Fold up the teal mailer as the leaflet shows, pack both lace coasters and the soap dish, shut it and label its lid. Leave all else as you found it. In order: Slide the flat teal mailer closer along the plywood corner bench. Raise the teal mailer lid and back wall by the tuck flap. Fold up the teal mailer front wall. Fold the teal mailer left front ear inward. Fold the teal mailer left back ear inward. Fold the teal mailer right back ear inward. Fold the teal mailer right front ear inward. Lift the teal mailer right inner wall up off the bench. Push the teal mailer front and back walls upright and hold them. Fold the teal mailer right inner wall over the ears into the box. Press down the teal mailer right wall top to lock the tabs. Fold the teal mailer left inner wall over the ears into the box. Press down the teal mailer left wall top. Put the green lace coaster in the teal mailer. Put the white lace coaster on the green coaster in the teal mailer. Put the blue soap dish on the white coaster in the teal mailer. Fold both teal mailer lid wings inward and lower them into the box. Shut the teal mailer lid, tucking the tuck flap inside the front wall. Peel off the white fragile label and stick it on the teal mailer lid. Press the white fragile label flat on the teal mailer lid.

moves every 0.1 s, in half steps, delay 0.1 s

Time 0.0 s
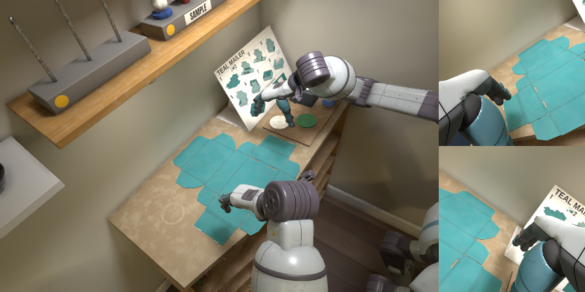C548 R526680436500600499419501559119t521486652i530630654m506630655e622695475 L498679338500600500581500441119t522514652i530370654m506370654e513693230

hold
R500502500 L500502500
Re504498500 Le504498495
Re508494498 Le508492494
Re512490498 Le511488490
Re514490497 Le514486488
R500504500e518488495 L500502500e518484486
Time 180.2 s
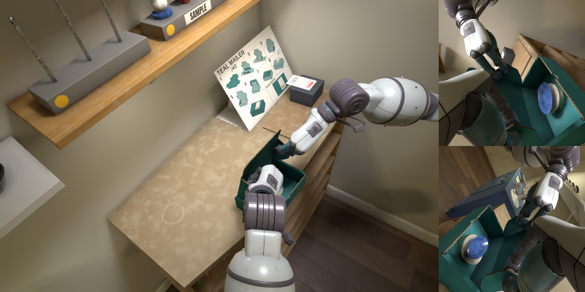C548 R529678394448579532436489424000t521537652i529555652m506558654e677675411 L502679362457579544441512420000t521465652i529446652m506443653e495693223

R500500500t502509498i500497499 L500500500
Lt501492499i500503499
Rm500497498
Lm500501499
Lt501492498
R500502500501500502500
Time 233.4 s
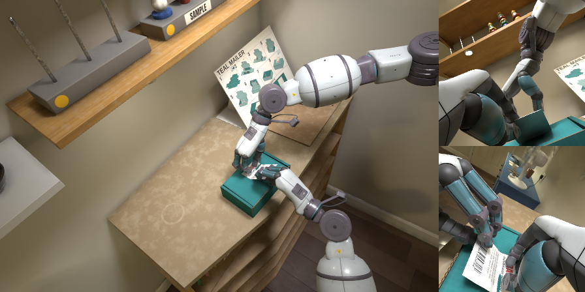C548 R501696395498600498420497440010t523544651i530575653m506575653e632625419 L513690376440550562543586472005t522455654i530430654m506428654e559737230

Rt499498501i500501501 L527494474t500509499m500496500
Rt499496501i500502501m500502501 L516496483
Lt499502499
Rt499492502i500503501m500502501 Lt499500500m500501500
Ri500503500 Lt499499500
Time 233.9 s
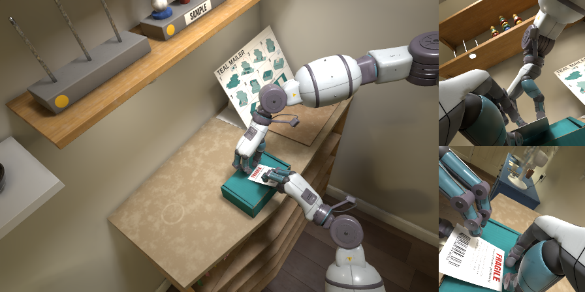C548 R501696395498600498420497440013t522543652i530576654m506577654e632625419 L517689372440550562543586472022t521466652i530423655m506422654e560737227

Rt499492502i500502500 L500500500t500498500
Rt499492502 Lt500497500
Rt499492501
Rt499492501 Lt500497501
hold
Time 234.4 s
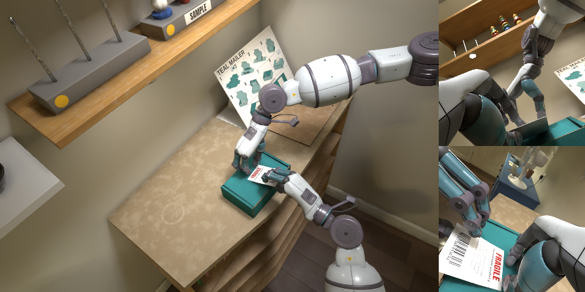C548 R500695395498600498420497440019t522539653i530578654m506578654e632625419 L517689372440550562543586472019t521463652i530423655m506423654e560737227

Lt500498501
Lt500498500
Rt499495501
hold
hold
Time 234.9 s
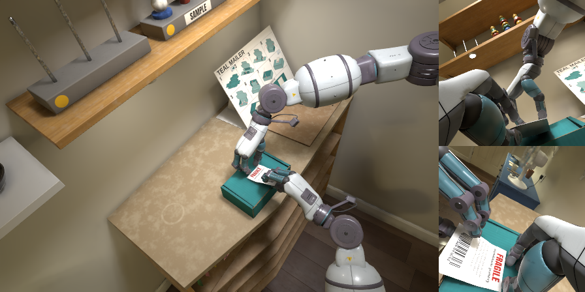C548 R500695395498600498420497440021t521537653i530578654m506578654e632624419 L517689372440550562543586472017t521460653i530423655m506423654e560737227

R503490501
R504476500t499496501 L497500504
R506466495t500501500 L487496514500504500500
R511468490t501504499 L478492523500506500500t500501500
R508480494t501505499 L474494527500506500500
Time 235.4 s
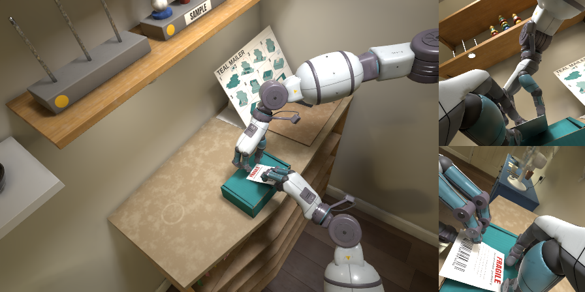C548 R502690395497600498420497440024t521533654i530578654m506578654e634621420 L515689374441550563542586472017t521460653i530423655m506423654e557737229

L474500527500508500500e464488512
L477506525500508500500e464490505
L482506521500506500500e475492504
L490506512e488496502
hold
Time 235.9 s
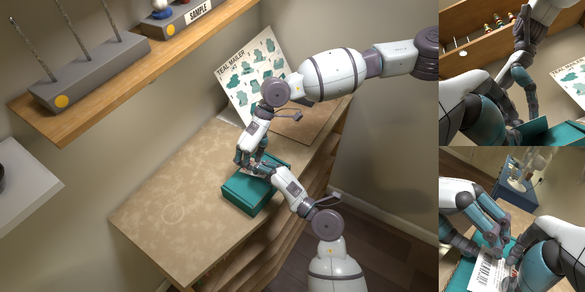C548 R502689394498600498420497440020t521538653i530578654m506578654e634621420 L509689381445550567540586469017t521461653i530423655m506423654e550734232

hold
hold
hold
hold
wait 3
L500500496500502500500
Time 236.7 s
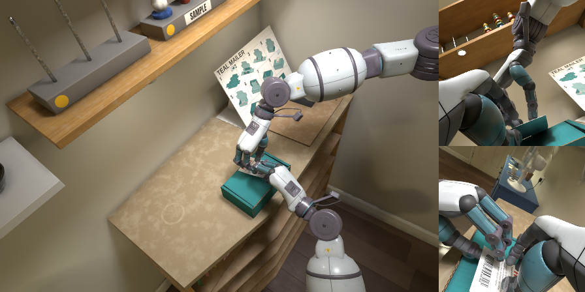C548 R502688394497600498420497440020t521538653i530578654m506578654e634621420 L509689381445550567540586469017t521461653i530423655m506423654e550734231

R500502500 L499502494500504500500
R501514497 L498502492500506500500
R501528497 L499502494
R501530497 L500502496500502500500
R500524500
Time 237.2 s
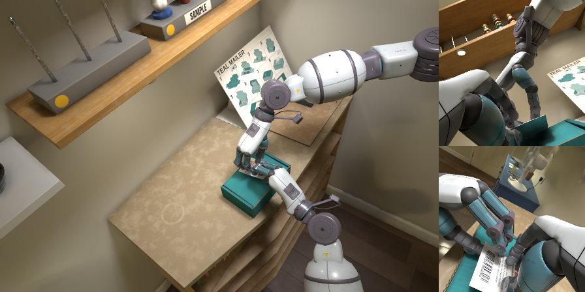C548 R503693393498600498420497440020t521538653i530578654m506578654e634623420 L509690379447550569539586468017t521461653i530423655m506423654e548734228

R500516500
R500512500
R500510500
hold
hold
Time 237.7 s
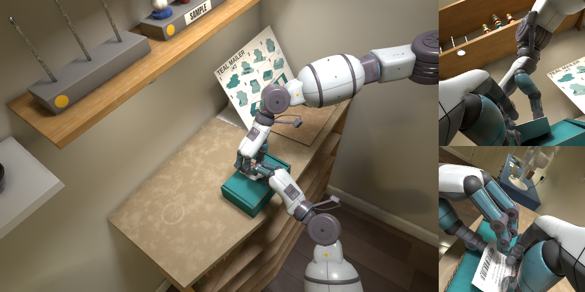C548 R502695393497600498420497440020t522538653i530578654m506578654e634624420 L510690379447550569539586468019t521463654i530423655m506423654e548734228

Lt500498499
Lt500497499
hold
Rt499500500 L503500496
L505500493t500496499
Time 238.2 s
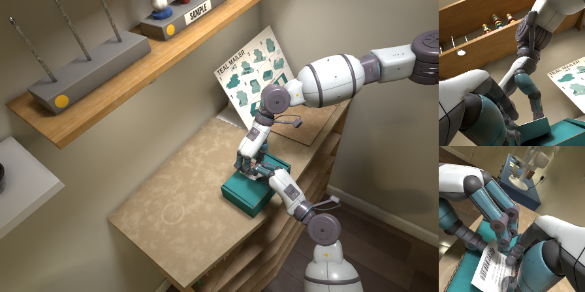C548 R502695393498600498420497440020t522538653i530578654m506578654e634624420 L510690379447550569539586468019t521463653i530423655m506423654e548734228

Ri500501501 L507500492
Rt499499501 L507498492
L510498493
Rt500498501 L510500493
Ri500499499 L509500491
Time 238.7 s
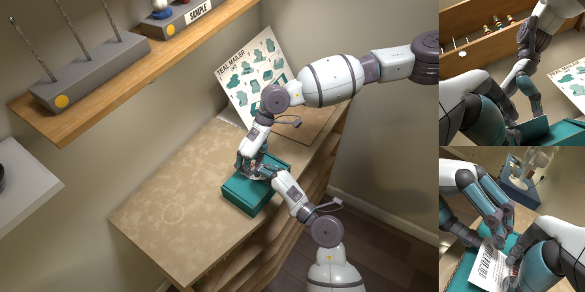C548 R502695394498600498420497440020t520539653i530579655m506578654e634624420 L512690377447550569539586468017t522460653i530423655m506423654e550734226

R502506499t501498500 L507498492t500499500
L504498495
Rt499497500
L502500499
hold
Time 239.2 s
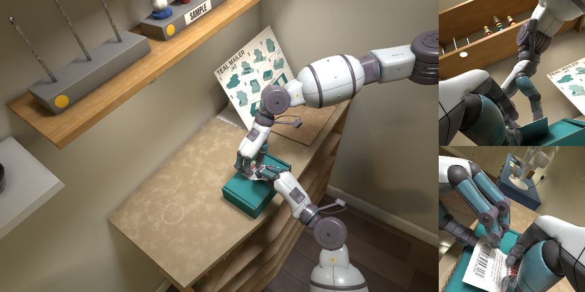C548 R502695393498600498420497440019t522538653i530578654m506578654e634624420 L513690376447550569539586468017t522461653i530423655m506423654e551734225

hold
Lt500501500
R501504502t498497501
R503494501
R504482500
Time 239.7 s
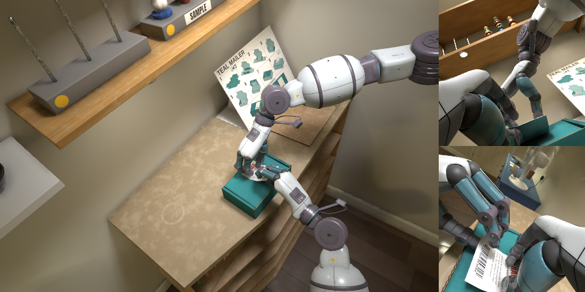C548 R503695393498600498420497440020t521538653i530578654m506578654e634624420 L513690376447550569539586468017t522461653i530423655m506423654e551734225

R510476497500498500500t500499500 L496500502500502500500
R517478493500496500500t501502499 L494500505500506500500
R513486495500496500500 L490500507500508500500
L490500507502506499500
L494502505500504500500
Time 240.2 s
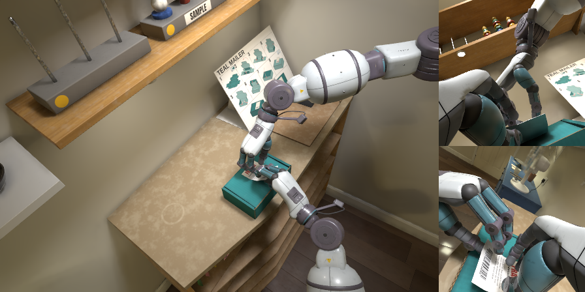C548 R505690392497600498421497438020t521537653i530578654m506578654e637622420 L511689377450550571538586466017t522461653i530423655m506423654e547733224

L496502502500502500500e486494498
L500498500e490496498
Le498498501
hold
hold
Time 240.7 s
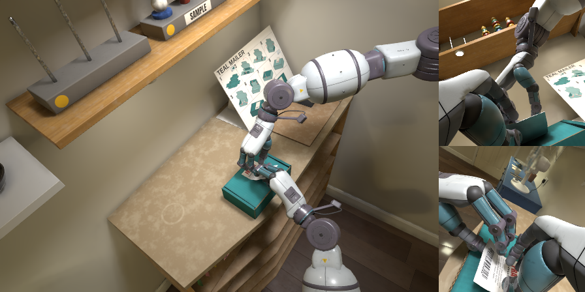C548 R505690393498600498421497438020t521538653i530578654m506578654e637622420 L511689378451550572537586466017t522461653i530423655m506423654e545732224

hold
R503500501
hold
L500500500
hold
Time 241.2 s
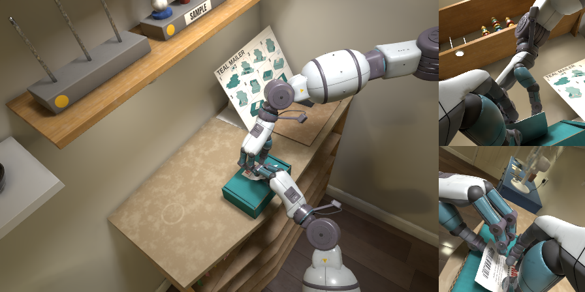C548 R506690393498600498421497438020t521538653i530578654m506578654e637622420 L511690378451550572538586466017t522461653i530423655m506423654e545732224

hold
hold
R505508497 L504500495
R512514496 L510500493
R510518497 L508502494
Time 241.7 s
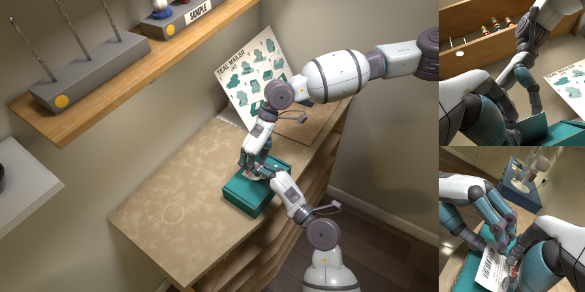C548 R506692392498600498421497438020t521538653i530578654m506578654e638623421 L512690377451550572538586466017t522461653i530423655m506423654e546732223

R504518498
R501518497
R499514498
R500508500 L500500500
hold
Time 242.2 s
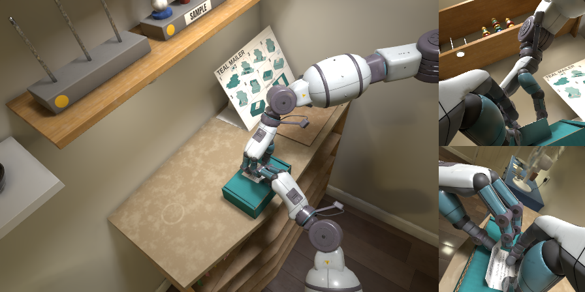C548 R507695392498600498421497438020t521538653i530578654m506578654e638624421 L512690377451550572537586466017t522461653i530423655m506423654e546733223

hold
Rt500500501
L500500500
R500506500 L504500495
L511502490
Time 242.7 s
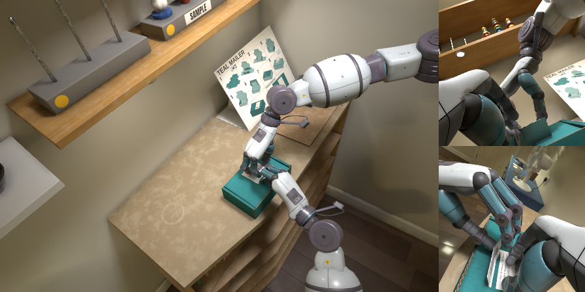C548 R507695392498600498421497438019t521538653i530578654m506578654e638624421 L512690377451550572537586466017t522461653i530423655m506423654e547733223

Rt500499500 L514502488
L514500488
L512500489
Rt500498500 L511502490
L506502495
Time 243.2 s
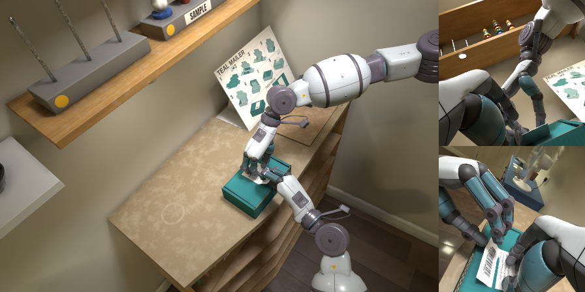C548 R507695392498600498421497438019t521538653i530578654m506578654e638624421 L516690373451550572538586466017t522461653i530423655m506423654e549734220

L502500499
hold
hold
L512482462e490494469
R502504499 L520464426e486488439
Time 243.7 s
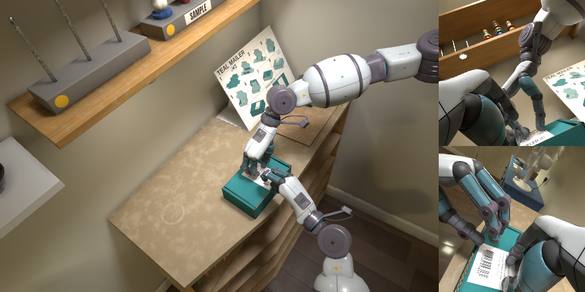C548 R507695392498600498421497438020t521538653i530578654m506578654e638624421 L517690372451550572538586466017t522461653i530423655m506423654e549733217

R509488491 L502452413e473480431
R520472483t500498501 L478444419e457470435
R536476470 L466440423e446460436
R547492460t500501500 L467446429e450458438
R539512466 L481468456
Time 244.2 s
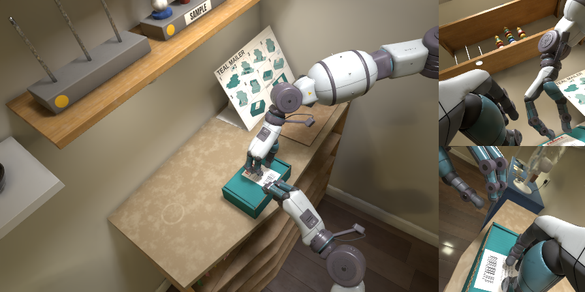C548 R513691387498600498421497438021t521536654i530578654m506578654e645621422 L515675350451549572537586466017t522461653i530423655m506423654e538725198

R522520482 L494488485
R508522494
R501518502
R498510501
hold
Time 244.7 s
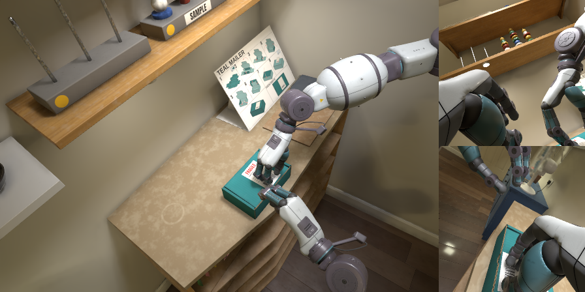C548 R517696384498600498421497438020t521537653i530578654m506578654e647622422 L513672346451550572537586466017t522461653i530423655m506423654e537724197

hold
hold
R500504500
R500506500
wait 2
R501480506498500501500 L498500501
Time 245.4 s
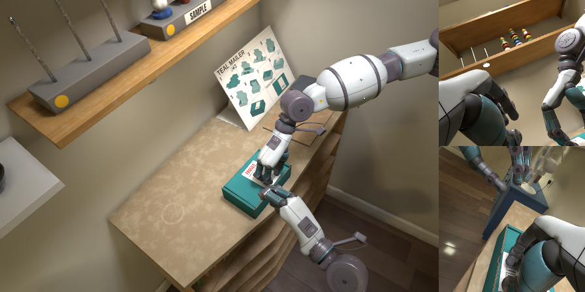C548 R518696383498600498421497438020t521538653i530578654m506578654e647622422 L513672346451549572537586466017t522461653i530423655m506423654e537724197

R505454518497498504500
R513434543493496508500
R524432564489494513500
R529430577487494514500
R528432580487494514500
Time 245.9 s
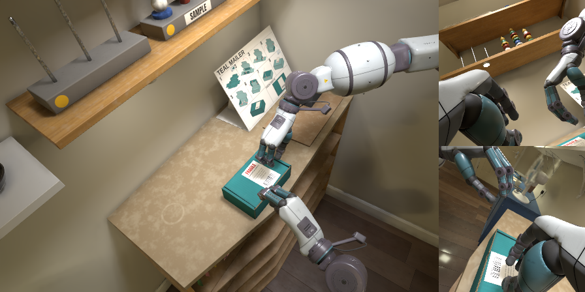C548 R522680396489599491425486436020t521538653i530578654m506578654e657623424 L513672346451550572537586466017t522461653i530423655m506423654e537724197

R525432577487492514500
R524438571489492513500
R514460544e512496501
R506486515e504492500
R499500498500500500500e500496500
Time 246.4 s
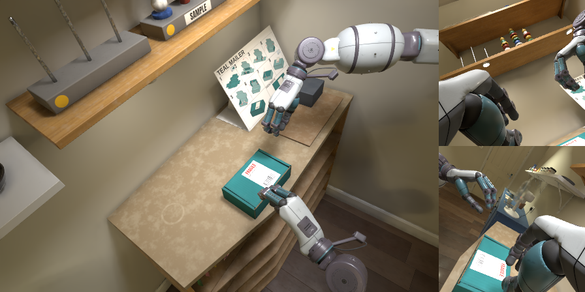C548 R526667410481597482429474434020t521538653i530578654m506578654e663624424 L513672346451550572537586466017t522461653i530423655m506423654e537724197

hold
R500502500
hold
hold
hold
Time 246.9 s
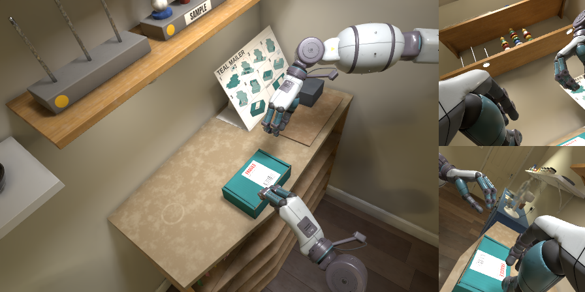C548 R526667410481597482430474434020t521538653i530578654m506578654e663624424 L513672346451550572537586466017t522461653i530423655m506423654e537724197

hold
hold
hold
hold
hold
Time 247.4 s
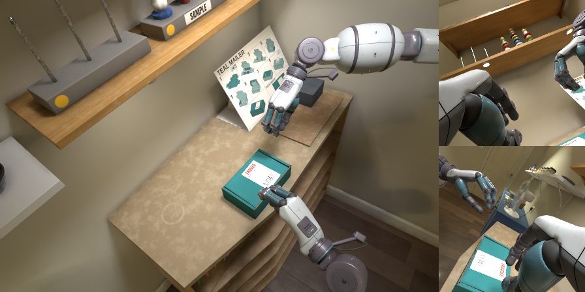C548 R526667410481597482429474434020t521538653i530578654m506578654e663624424 L513672346451550572537586466017t522461653i530423655m506423654e537724197

hold
hold
hold
hold
hold
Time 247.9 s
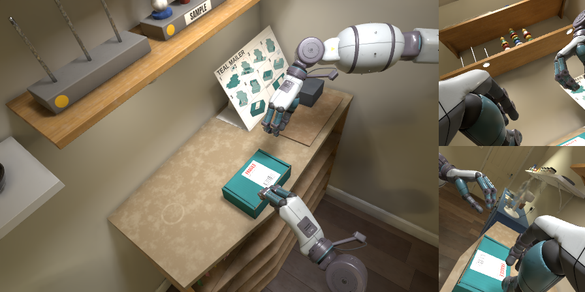C548 R526667410481597482429474434020t521538653i530578654m506578654e663624424 L513672346451550572537586466017t522461653i530423655m506423654e537724197

done
